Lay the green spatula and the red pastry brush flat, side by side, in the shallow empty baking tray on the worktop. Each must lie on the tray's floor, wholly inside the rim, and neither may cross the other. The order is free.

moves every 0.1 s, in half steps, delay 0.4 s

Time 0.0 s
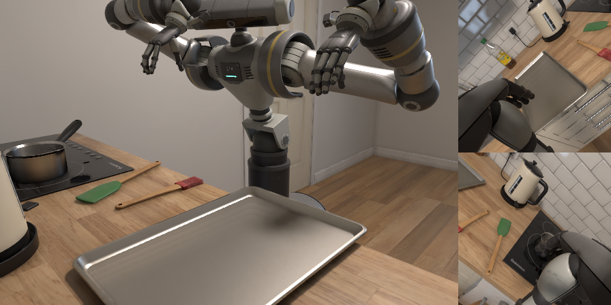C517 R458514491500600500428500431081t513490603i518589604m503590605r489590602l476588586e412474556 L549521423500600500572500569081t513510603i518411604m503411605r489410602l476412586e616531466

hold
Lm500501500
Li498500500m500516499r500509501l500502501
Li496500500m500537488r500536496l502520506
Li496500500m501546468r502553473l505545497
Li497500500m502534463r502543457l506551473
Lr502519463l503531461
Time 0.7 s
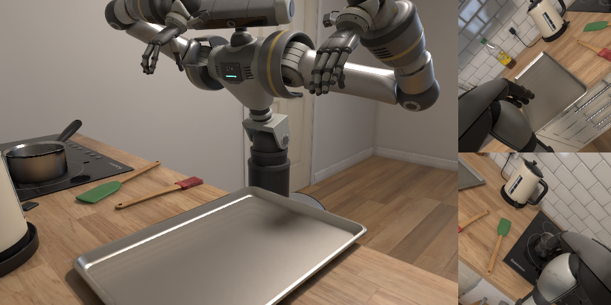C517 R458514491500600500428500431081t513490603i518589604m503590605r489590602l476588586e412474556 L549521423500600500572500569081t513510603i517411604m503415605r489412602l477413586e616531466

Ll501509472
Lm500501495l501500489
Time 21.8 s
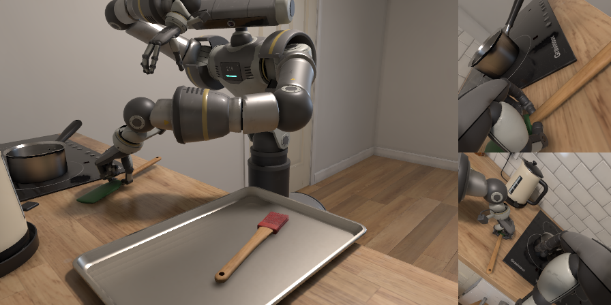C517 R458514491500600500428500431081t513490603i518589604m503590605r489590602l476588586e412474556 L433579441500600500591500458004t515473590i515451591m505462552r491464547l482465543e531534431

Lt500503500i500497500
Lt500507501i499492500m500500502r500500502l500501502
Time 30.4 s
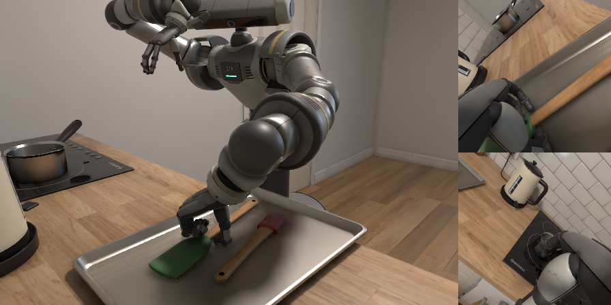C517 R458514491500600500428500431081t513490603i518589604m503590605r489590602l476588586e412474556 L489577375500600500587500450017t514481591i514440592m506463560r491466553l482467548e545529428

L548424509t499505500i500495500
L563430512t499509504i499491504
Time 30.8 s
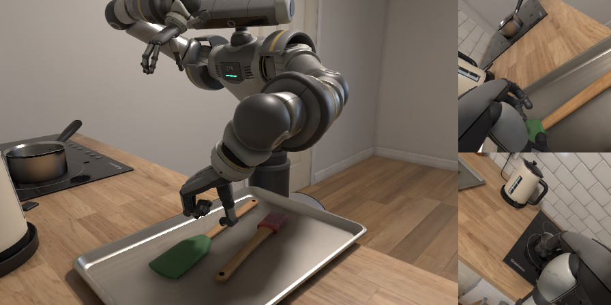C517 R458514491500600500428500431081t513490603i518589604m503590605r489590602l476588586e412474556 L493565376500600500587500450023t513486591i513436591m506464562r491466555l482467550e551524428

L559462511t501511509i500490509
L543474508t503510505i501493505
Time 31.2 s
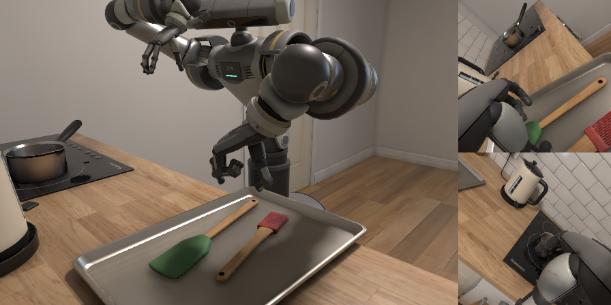C517 R458514491500600500428500431081t513490603i518589604m503590605r489590602l476588586e412474556 L507552379500600499587500450043t512498599i512422600m506464562r491466555l482467550e566520429

Lt498503499i500497499
hold
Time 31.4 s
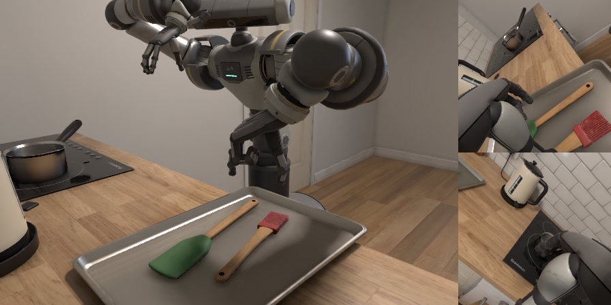C517 R458514491500600500428500431081t513490603i518589604m503590605r489590602l476588586e412474556 L512549379500600500587500450053t514505604i512415605m506464562r491466555l482467550e570519430

hold
L501500498
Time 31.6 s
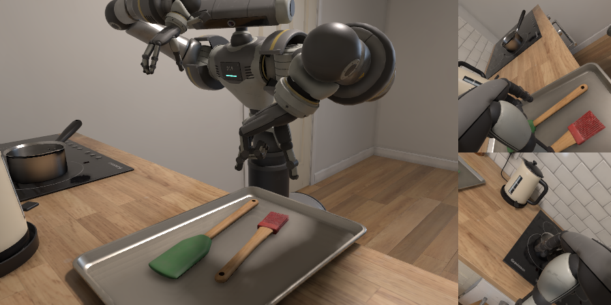C517 R458514491500600500428500431081t513490603i518589604m503590605r489590602l476588586e412474556 L514548380500600500587500450058t514509604i513412604m506464562r491466555l482467550e571519431

hold
L500500500
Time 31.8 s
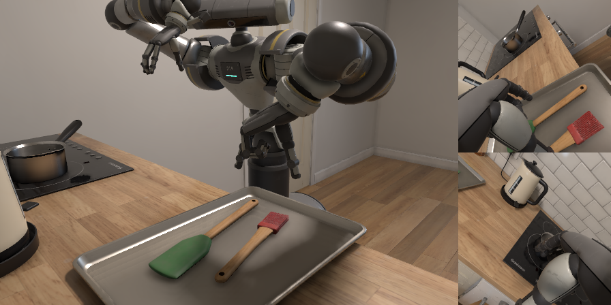C517 R458514491500600500428500431081t513490603i518589604m503590605r489590602l476588586e412474556 L514548380500600500587500450060t513510603i513411604m506464562r491466555l482467550e571519431

hold
hold
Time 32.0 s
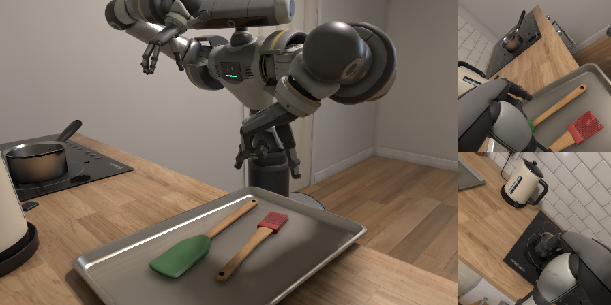C517 R458514491500600500428500431081t513490603i518589604m503590605r489590602l476588586e412474556 L514548380500600500587500450061t512510603i513411604m506464562r491466555l482467550e571519431

hold
hold
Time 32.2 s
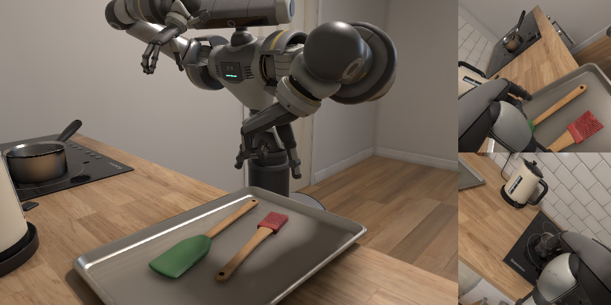C517 R458514491500600500428500431081t513490603i518589604m503590605r489590602l476588586e412474556 L514548380500600500587500450061t512510603i513411604m506464562r491466555l482467550e571519431

hold
hold
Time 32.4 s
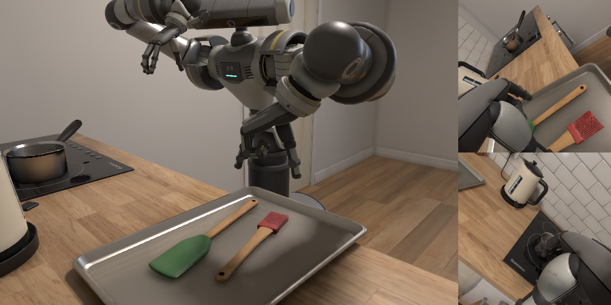C517 R458514491500600500428500431081t513490603i518589604m503590605r489590602l476588586e412474556 L514548380500600500587500450061t512510603i513411604m506464562r491466555l482467550e571519431

hold
hold
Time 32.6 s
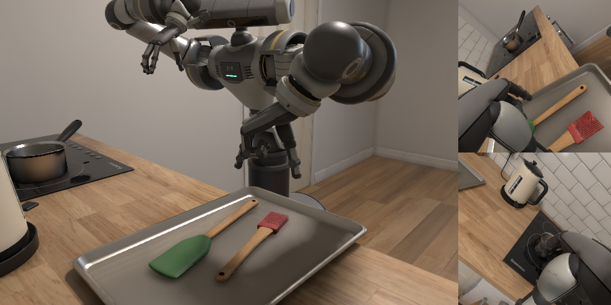C517 R458514491500600500428500431081t513490603i518589604m503590605r489590602l476588586e412474556 L514548380500600500587500450061t512510603i513411604m506464562r491466555l482467550e571519431

hold
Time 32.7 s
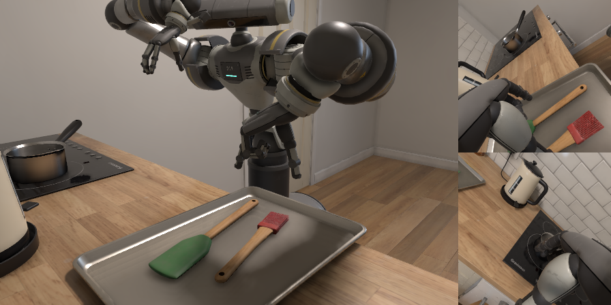C517 R458514491500600500428500431081t513490603i518589604m503590605r489590602l476588586e412474556 L514548380500600500587500450061t512510603i513411604m506464562r491466555l482467550e571519431

hold
hold
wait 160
done
